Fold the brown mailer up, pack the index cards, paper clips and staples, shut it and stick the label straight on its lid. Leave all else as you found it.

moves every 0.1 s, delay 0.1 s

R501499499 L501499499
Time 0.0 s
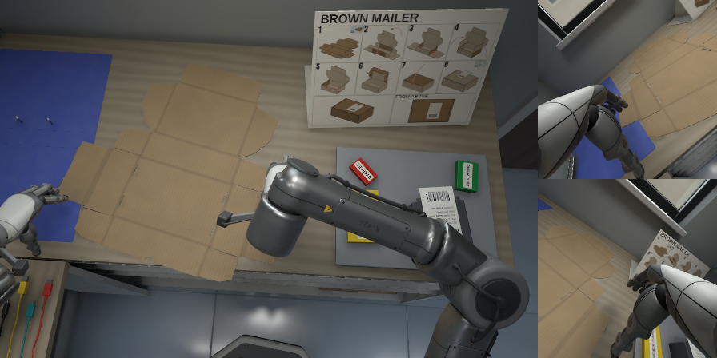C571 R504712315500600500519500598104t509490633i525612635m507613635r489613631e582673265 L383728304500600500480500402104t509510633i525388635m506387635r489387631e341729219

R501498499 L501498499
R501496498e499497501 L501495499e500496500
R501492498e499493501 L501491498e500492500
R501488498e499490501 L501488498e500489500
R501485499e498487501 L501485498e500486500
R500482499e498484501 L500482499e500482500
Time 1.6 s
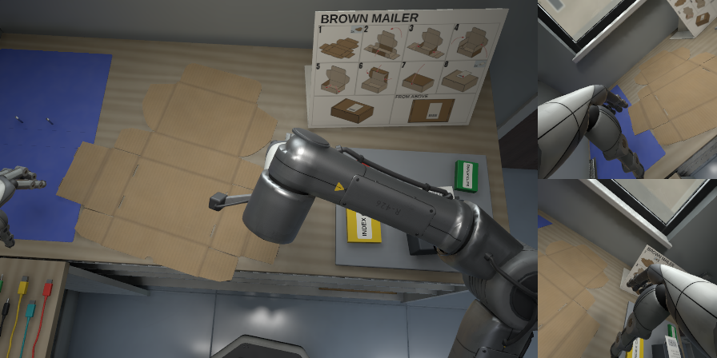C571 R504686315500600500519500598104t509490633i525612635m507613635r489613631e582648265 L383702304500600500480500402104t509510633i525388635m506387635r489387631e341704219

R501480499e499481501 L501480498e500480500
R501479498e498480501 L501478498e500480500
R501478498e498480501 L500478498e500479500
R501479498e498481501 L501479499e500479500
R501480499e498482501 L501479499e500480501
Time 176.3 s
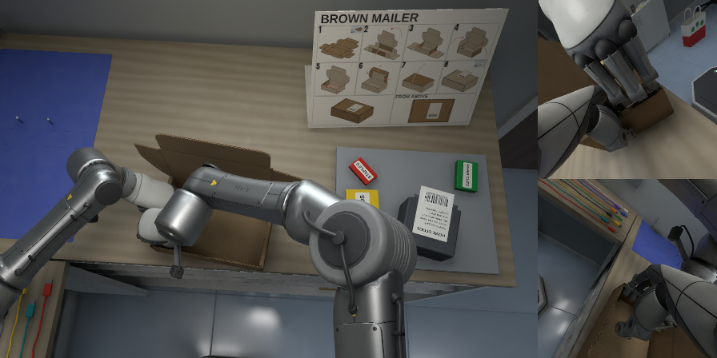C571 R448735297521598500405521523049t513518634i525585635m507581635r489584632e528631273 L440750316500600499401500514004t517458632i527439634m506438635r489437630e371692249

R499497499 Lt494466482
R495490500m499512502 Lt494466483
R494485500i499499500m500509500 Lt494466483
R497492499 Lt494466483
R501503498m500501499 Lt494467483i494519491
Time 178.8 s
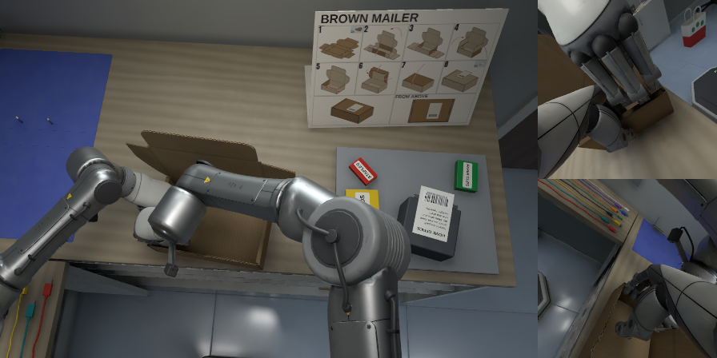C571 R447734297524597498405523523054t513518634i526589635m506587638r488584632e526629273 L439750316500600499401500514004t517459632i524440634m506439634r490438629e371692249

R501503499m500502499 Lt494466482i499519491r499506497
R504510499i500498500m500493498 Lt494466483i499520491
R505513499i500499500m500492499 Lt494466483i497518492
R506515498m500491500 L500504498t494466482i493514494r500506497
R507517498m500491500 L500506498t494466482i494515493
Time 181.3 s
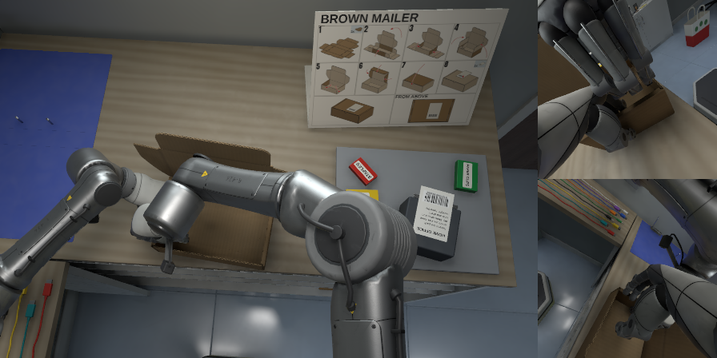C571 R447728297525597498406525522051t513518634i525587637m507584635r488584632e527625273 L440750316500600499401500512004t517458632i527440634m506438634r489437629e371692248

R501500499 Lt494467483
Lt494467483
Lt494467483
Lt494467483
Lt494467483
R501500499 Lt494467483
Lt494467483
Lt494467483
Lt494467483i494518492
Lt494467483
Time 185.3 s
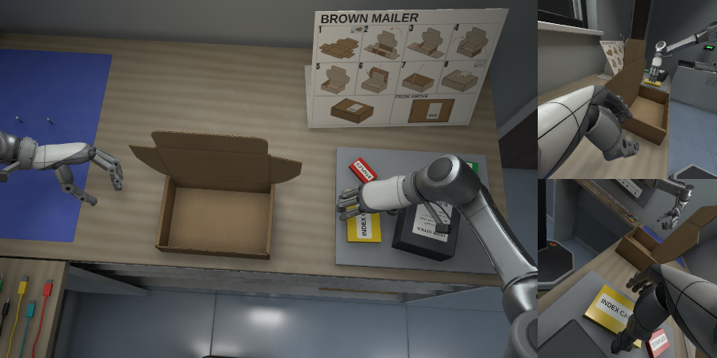C571 R557742313500600500400500503098t509494634i525609635m507608635r488609632e592656239 L413718319543575449420504440042t514478634i525420635m506420635r489419631e353682245

L496496511491487490500
L497496512491487489500
L499496513492487489500
L500496513493488489500e507503502
L500496513493488489500e507503502
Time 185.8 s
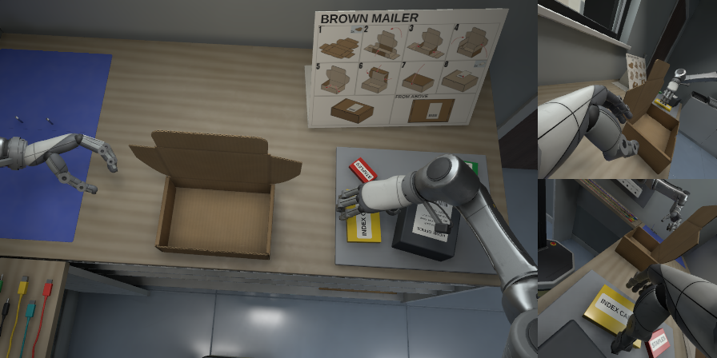C571 R557742313500600500400500503098t509494634i525609635m507608635r488609632e592656240 L413715327570553452440506420042t514478634i525420635m506420635r489419631e355685245

L500496513493487489500e507505500
L501496512492487488500e507507499
L501495512492487488500
L501495512493487488500
L501496512493487489500
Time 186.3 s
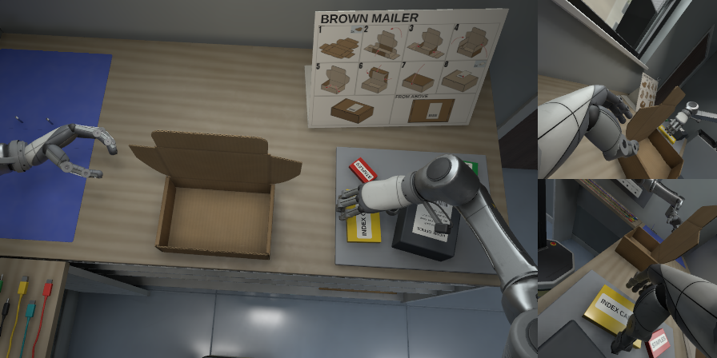C571 R557742313500600500400500503098t509494634i525609635m507608635r488609632e592656240 L414712335588530464461504408042t514478634i525420635m506420635r489420631e357688243

L502496512492487489500
L501496509494490491500
L500498504
hold
hold
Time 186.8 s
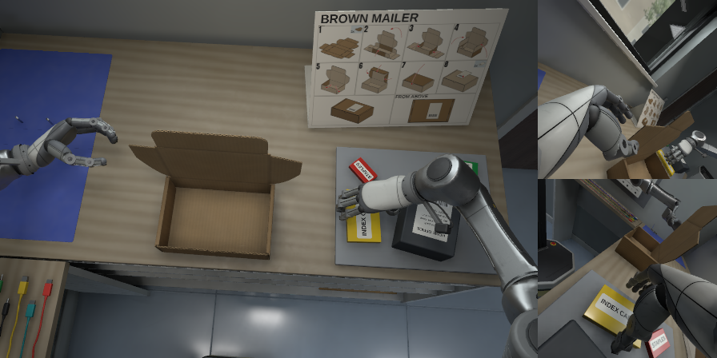C571 R557742313500600500400500503098t509494634i525609635m507608635r488609632e592656240 L414710341596514477477500403042t514478634i525420635m506420635r489420631e359692241

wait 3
R499498499 L500498498
hold
R499498499
hold
hold
R499507499 L500499498
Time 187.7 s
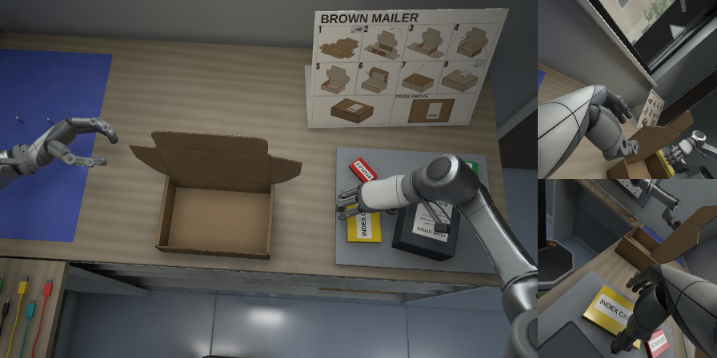C571 R557742314500600500400500503098t509494634i525609635m507608635r488609632e592656240 L414710341596514477477500403042t514478634i525420635m506420635r489420631e359692240

R499514499
R499515498
R499512498
R500511498
R500510499
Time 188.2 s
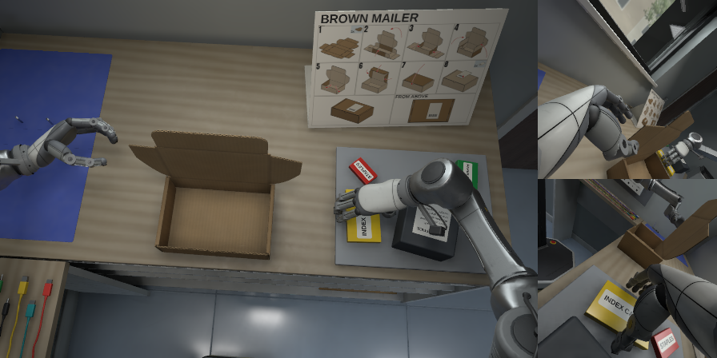C571 R557748313500600500400500503098t509494634i525609635m507608635r488609632e590660240 L414710341596514477477500403042t514478634i525420635m506420635r489420631e359692240

R499506499
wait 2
Rt500501500i500497500m500497500
Rt501504500i500494500m500494500r500496499
R500499498500499500500t501508500i500491500m500491500r500493499
Rt502510500i500490500m500489501r500490500
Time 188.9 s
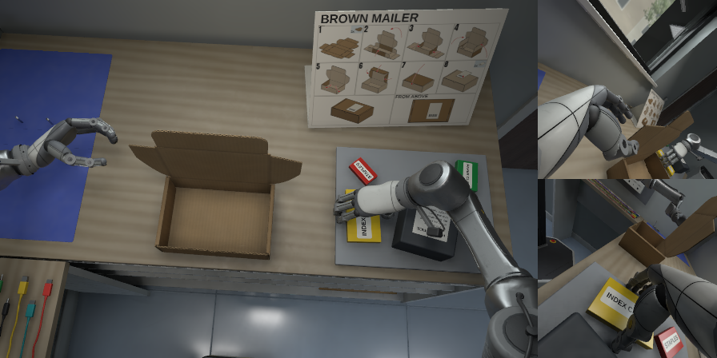C571 R556751314500600500400500503094t510496634i525605635m507606635r488608632e588662241 L414710341596514477477500403042t514478634i525420635m506420635r489420631e359692240

R500499499500500500500t502510500i500490500m500489500r500490500
Rt502510500i500494500m500489500r500489500
Rt500499500i499500500m499500500r500495500
Rt500508500i499496500m499500500r500499500
Rt501518500i499491500m500498500r501499500
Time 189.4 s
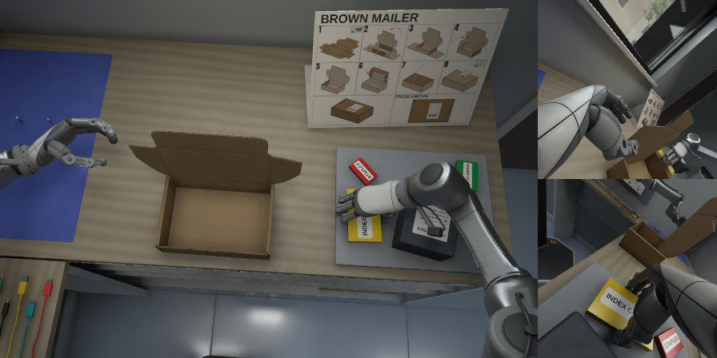C571 R557751314500600500400500502076t511504634i525596635m507596635r488595631e588662241 L414710341596514477477500403042t514478634i525420635m506420635r489420631e359692240

Rt501525499i500487500m500495500r501498500
Rt501523499m500494500
R499495498t501523499i499486500m500492500
R500490498t501523498
R500477499t501523498m500493499r500496500
R499465499t501523498
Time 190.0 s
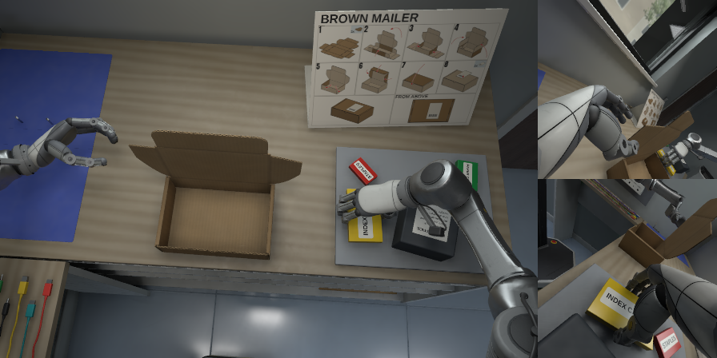C571 R557748313500600500400500502073t511506634i525595635m507595636r489596631e589661240 L414710341596514477477500403042t514478634i525420635m506420635r489420631e359692240

R499458499t501523498
R496460496t501524498
R483468489t501524498
R469477482t501524498
R459488476500501500500t501524498
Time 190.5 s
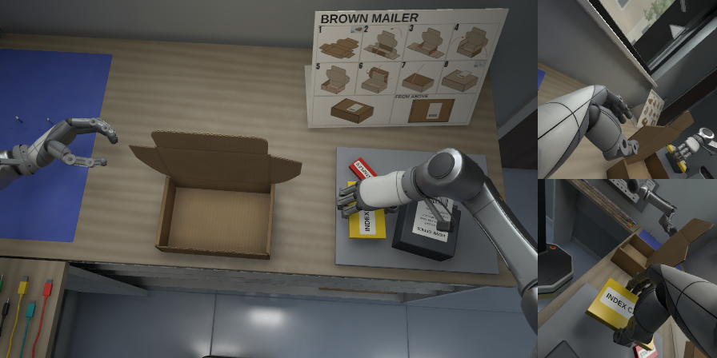C571 R552730311500600500400500502073t511506634i525595635m507595635r489595631e596648238 L414710341596514477477500403042t514478634i525420635m506420635r489420631e359692240

R453495474t501523498
R450498476499501501500t501523499
R448499480t501523499r499497500 L499499499500499500500
R446499488500501501500t501524499
R445499495t501524498
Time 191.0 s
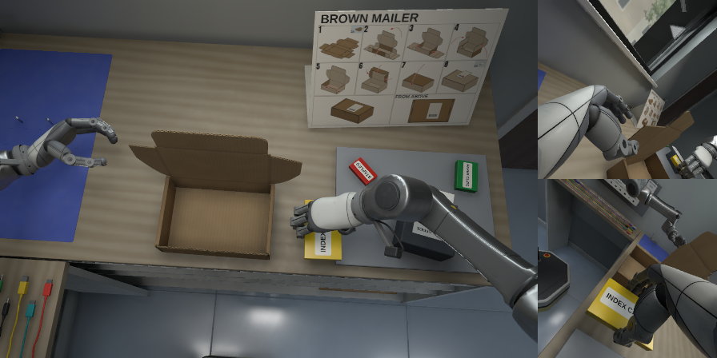C571 R526728299501600500400501504073t511506634i525595635m507595635r488595631e597643238 L414710341596514477477500403042t514478634i525420635m506420635r489420631e359692240

R445498502500501501500t501524498r500497500
R446498507t501524498
R447498511t501524498
R447499513500501500500t501524498
R447498514t500523498
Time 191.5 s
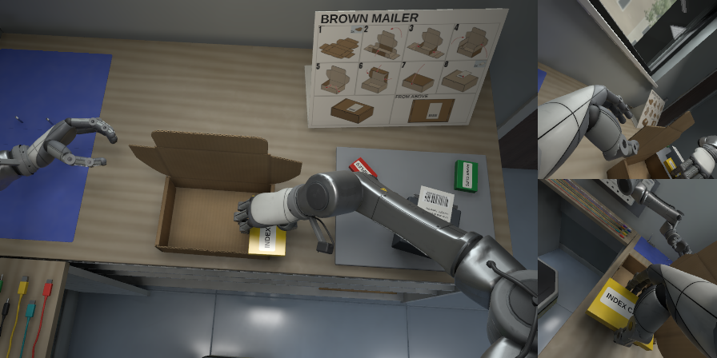C571 R497728303500600499400500506073t511506634i525595635m507595635r488595631e583644251 L414710341596514478477500403042t514478634i525420635m506420635r489420631e359692240

R448498513501501501500t500523498
R451503512t500524498
R457510511501501500500t500524499i500487500
R473521507501501500500t500524499
R489531502t500524498
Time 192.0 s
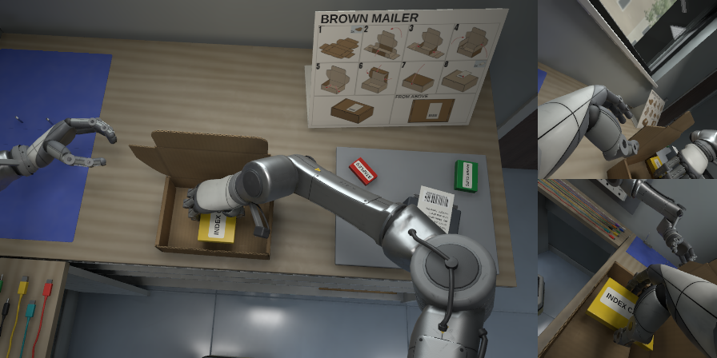C571 R473730310500600499400500507073t511506634i525595635m507595635r488595631e561648264 L414710341596514478477500403042t514478634i525420635m506420635r489420631e359693240

R499538499t500524498
R502536498t500524498
R502522498t500523498
Rt500523498
Rt500523498
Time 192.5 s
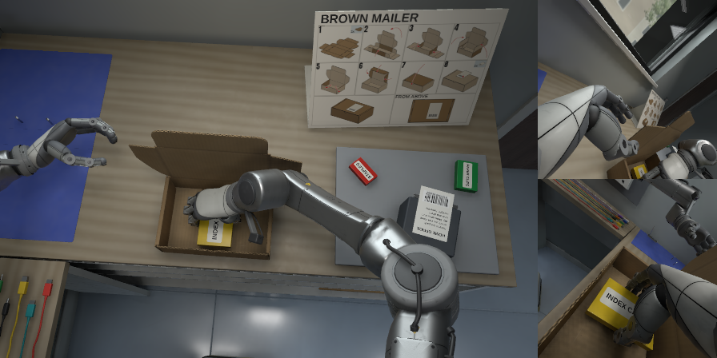C571 R470747311500600499400500508073t511506634i526595636m507595635r488595631e554661263 L414710341596514478477500403042t514478634i525420635m506420635r489420631e359693240

Rt500524498
Rt500524498
Rt500524498
R502499499t500523498
R502499499t500523498
Rt500523498
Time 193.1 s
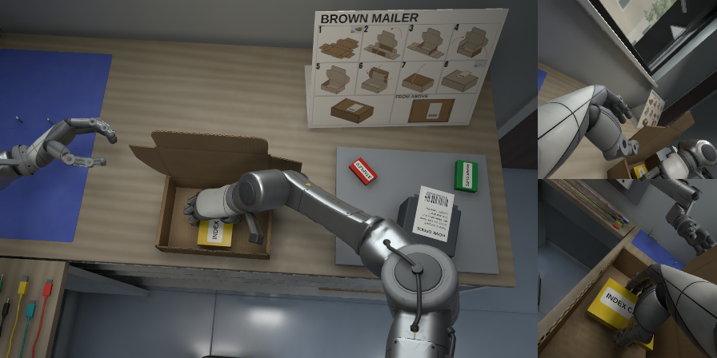C571 R470747311500600500400500508073t511506634i526595636m507595635r488595631e555661262 L414710341596514478477500403042t514478634i525420635m506420635r489420631e359693240

Rt500524498
Rt500524498
Rt500524498
R501501499t500523498
R501506499t500523498
R501510498t500524498
R501512498t500524498
R501508499t500524498
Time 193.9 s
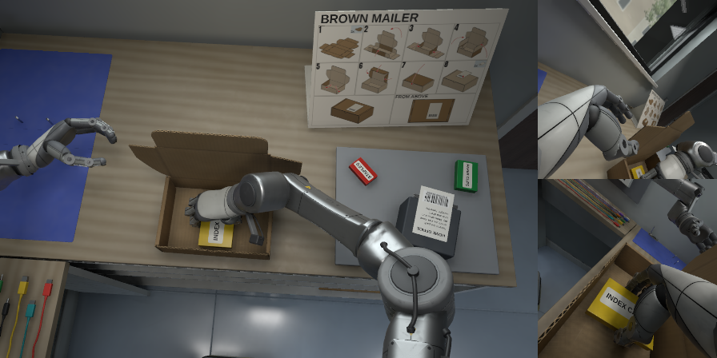C571 R470750311500600500400500508073t511506634i526595636m507595635r488595631e554663262 L414710341596514478477500403042t514478634i525420635m506420635r489420631e359693240

R501503499t500523498
Rt500524498
Rt500524498
Rt500524498
Rt500512500i499493500m500497500r500498500
Rt500499500i500499500m500499500r500499500
Ri500501500m500501500r500501500
hold
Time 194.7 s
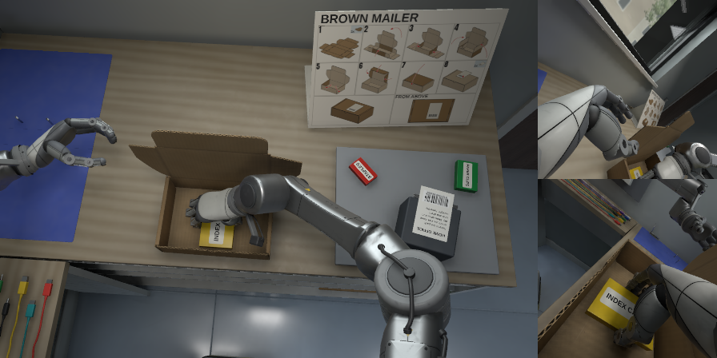C571 R470753311500600500400500508074t511505634i525595636m507595635r488595631e553665261 L414710341596514478477500403042t514478634i525420635m506420635r489420631e359693240

Rt500501500i500502500m500502500r500502500
Rt500499500r500502500
Rt499496500i500505500m500505500r500505500
Rt499494500i500506500m500506500r500507500
Rt499496500
Rt500499500
R501496499
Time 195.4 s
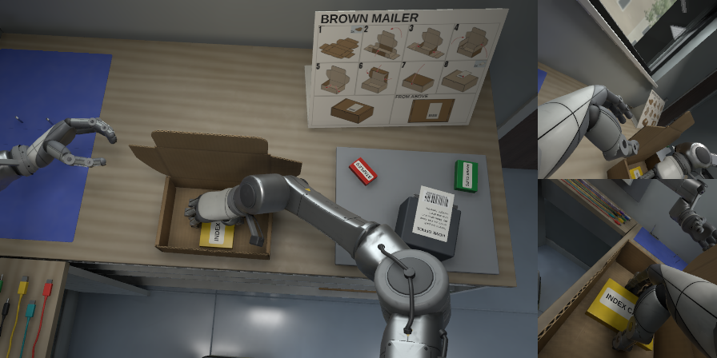C571 R470753311500600500400500508087t510498634i525602636m507602635r488603631e553665261 L414710341596514478477500403042t514478634i525420635m506420635r489420631e359693240

R501491499i499501500
R501477499
R501459499
R502446499
R504444498500501500500
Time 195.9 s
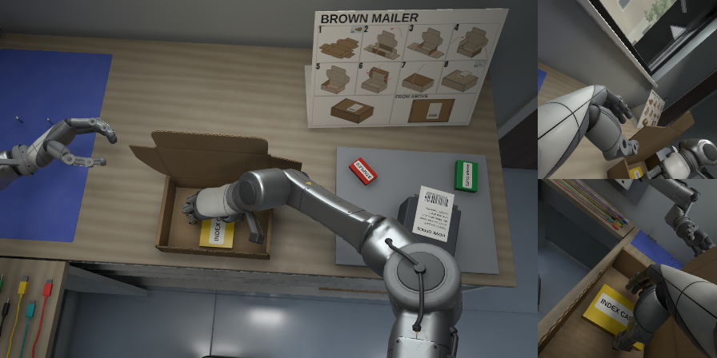C571 R470746311500600500400500508089t510498634i525604636m507603635r488604631e556657263 L414710341596514478477500403042t514478634i525420635m506420635r489420631e359693240

R517455496499505500500
R536473493499511500500
R550488491499515501500
R556495490499516501500
R557499489500516500500
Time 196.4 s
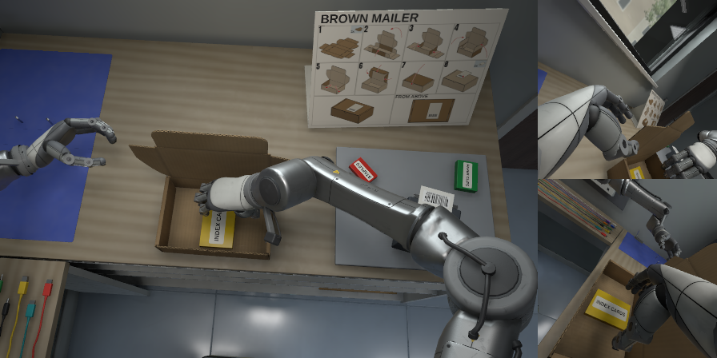C571 R483724309500600500402500522089t510498634i525604636m507603635r488604631e572639260 L414710341596514477477500403042t514478634i525420635m506420635r489420631e359693240

R555499489500516500500
R554500491499516500500
R554500493499517500500
R555500497500517499500
R555499500500517499500
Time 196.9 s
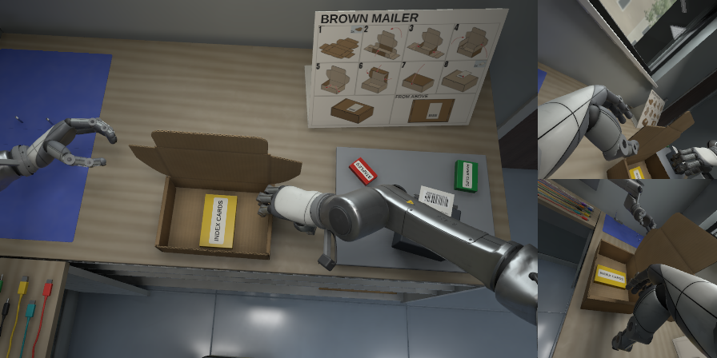C571 R512724304499600500414499551089t510498634i525604636m507603635r488604631e592631245 L414710341596514478477500403042t514478634i525420635m506420635r489420631e359693240

R554499505499517500500
R553499509499517500500
R553499513500517499500
R552500517500517499500
R551500519500516500500
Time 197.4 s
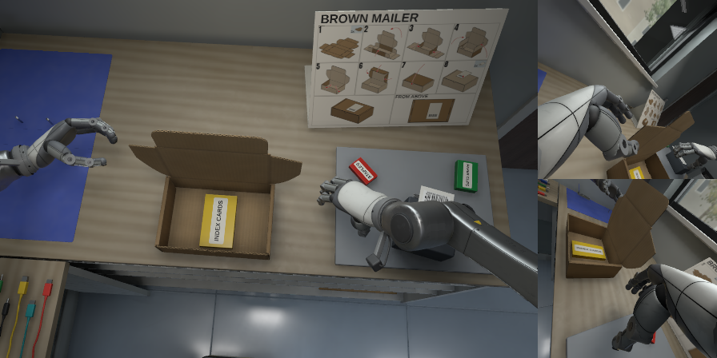C571 R542724308500600500434500575089t510498634i525604636m507603635r488604631e602626233 L414710341596514478477500403042t514478634i525420635m506420635r489420631e359692240

R551499519501516500500
R551499519501517499500
R550499520501517499500
R550499520500517499500
R550499519500517499500
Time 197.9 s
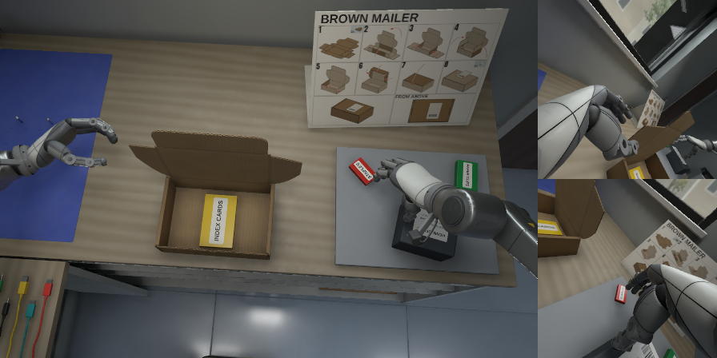C571 R570724319499600500461500592089t510498634i525604636m507603635r488604631e606628228 L414710341596514478477500403042t514478634i525420635m506420635r489420631e359692240

R550499519501516499500
R551499520501516499500
R550499520501517499500
R549499520501517499500
R550499520501517499500
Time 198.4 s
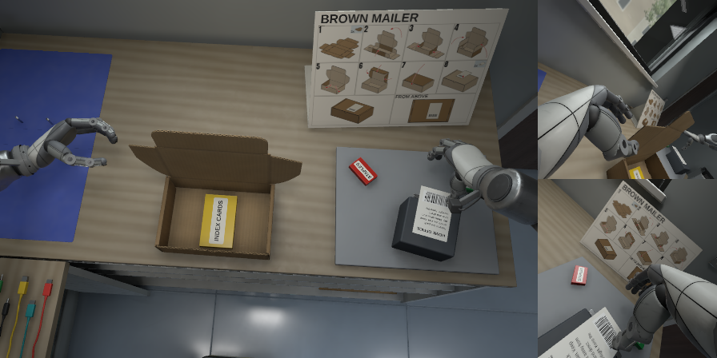C571 R598724330499600500491500600089t510498634i525604636m507603635r488604631e605632230 L414710341596514478477500403042t514478634i525420635m506420635r489420631e359692240

R549500520500517499500
R540509516500514499500
R525523510501509498500
R512533505501504498500
R503537502
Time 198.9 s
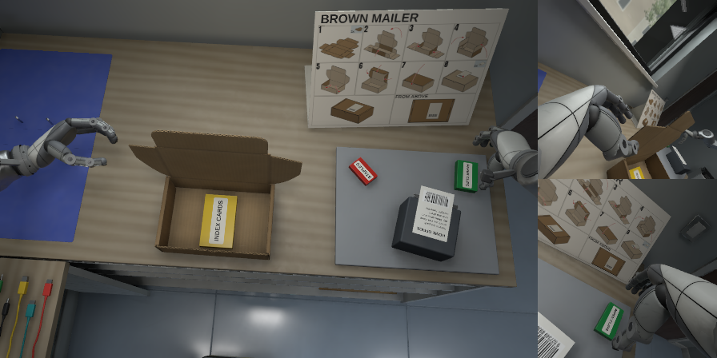C571 R620727339498600499516501599089t510498634i525604636m507603635r488604631e597644237 L414710341596514478477500403042t514478634i525420635m506420635r489420631e359693240

R498531499
R497515498
R497502498
hold
hold
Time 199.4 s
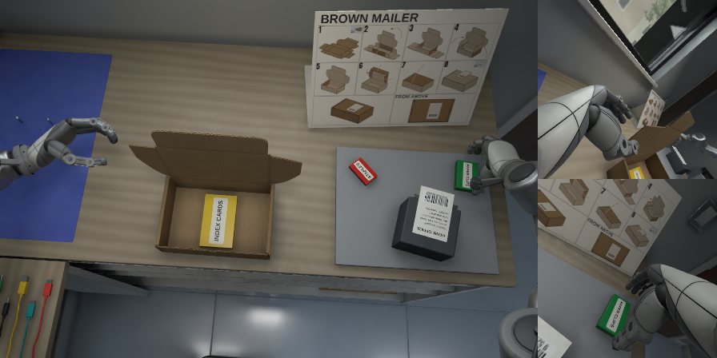C571 R622741340500600500518500598089t510498634i525604636m507603635r488604631e591658240 L414710341596514478477500403042t514478634i525420635m506420635r489420631e359693240

hold
L500499499
R497498498
R496498498
hold
hold
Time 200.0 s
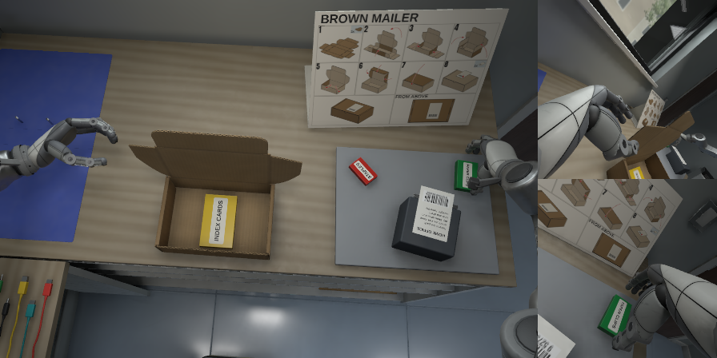C571 R621741340500600500518500598089t510498634i525604636m507603635r488604631e592657240 L414710341596514478477500403042t514478634i525420635m506420635r489420631e359693240

R498498497
hold
R498502498t500497500i500503500m500503500r500503500
R498510499500501500500m500504500
R498515499
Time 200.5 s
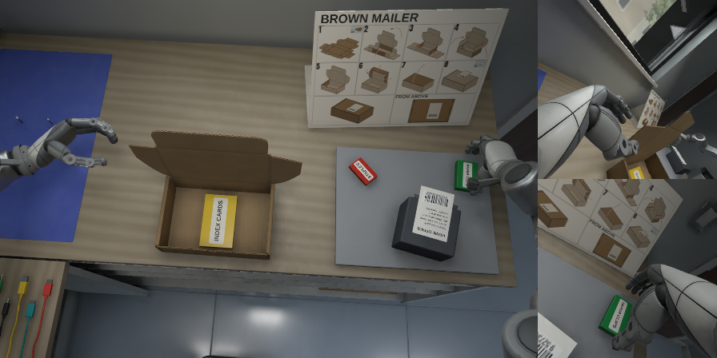C571 R621742340500600500518500598090t510498634i525604636m507604635r488605631e592657240 L414710341596514478477500403042t514478634i525420635m506420635r489420631e359693240

R498514499
R498514496500500500500e478526507
R498513496e479523506
R498507498e483517505
R498500499501500499500
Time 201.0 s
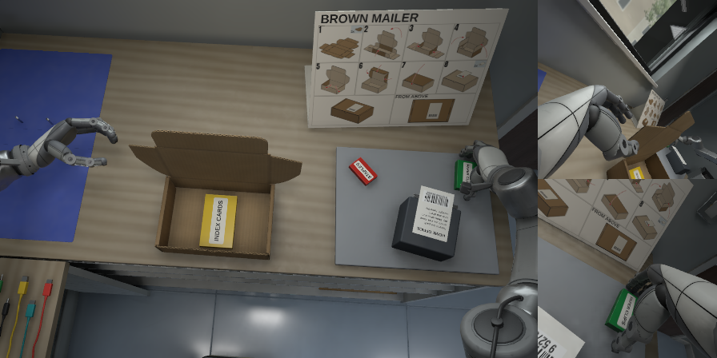C571 R621751340499600499519501598095t510495634i525607636m507607635r488607631e583669242 L414710341596514478477500403042t514478634i525420635m506420635r489420631e359693240

hold
R498499496m500502500
R498499496
hold
Rt501504500i500497500m500497500r501497500
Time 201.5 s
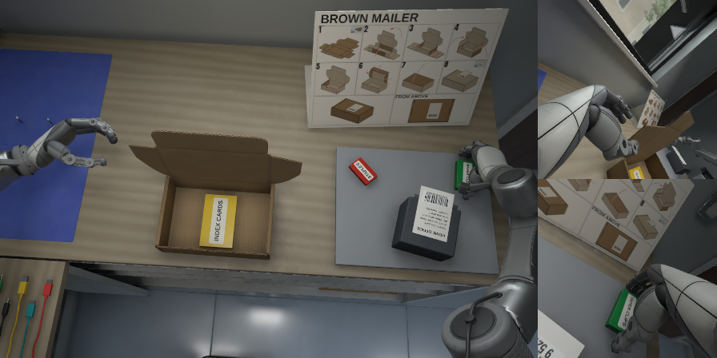C571 R621751341500600501518499598094t510495634i525607636m507605635r488607631e580672243 L414710341596514478477500403042t514478634i525420635m506420635r489420631e359693240

Rt501507500i500494500m500493500r501493500
Rt502510500i500491500m500490500r500490500
Rt502510501i500490500m500487501r500489500
Rt502510501i500490500m500487501r500490500
Rt501505500i500496500m500489500r500495500
Rt500506500m500501500r500499500
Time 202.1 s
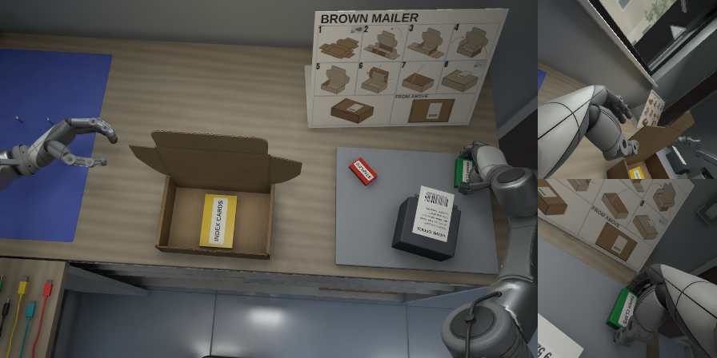C571 R621751341500600501518499598073t511507634i525595636m507596635r489594631e580671243 L414710341596514478477500403042t514478634i525420635m506420635r489420631e359693240

Rt501516499i500495500m500501499r500498500
Rt501524498i500490500m500498500r500497500
Rt501523498
R499498495t501523498i499486500m499493500e504494500
R499495495t501523498e512484499
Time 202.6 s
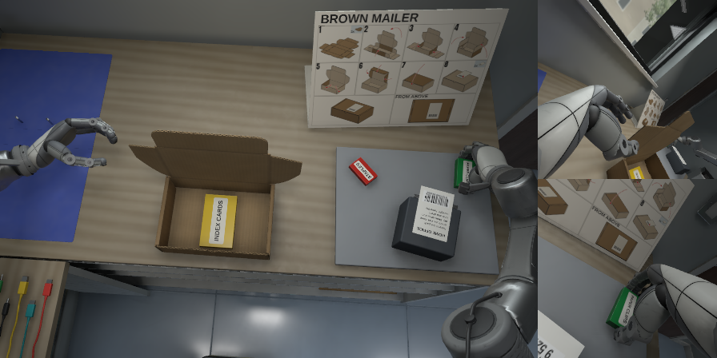C571 R621751341500600500518500598070t512509634i525595636m507596635r489595631e580671243 L414710341596514478477500403042t514478634i525420635m506420635r489420631e359693240

R498485495t501523498e522469498
R498469497t501523498
R498458497t501523498
R497456496t501523498
R491458494t501523498
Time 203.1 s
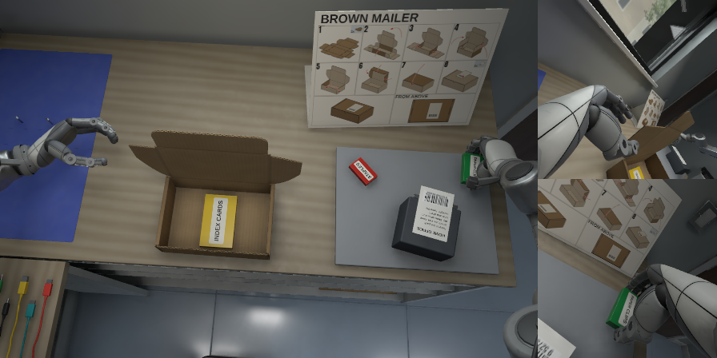C571 R621739340500600501519499598070t512509634i525594636m506595635r489595631e592652241 L415710341596514477477500403042t514478634i525420635m506420635r489420631e359693240

R481462490t501523498m500494499
R470470485499499500500t501523498
R459482480t501523497
R452491477499499501500t500523498
R450496476499498501500t500523498
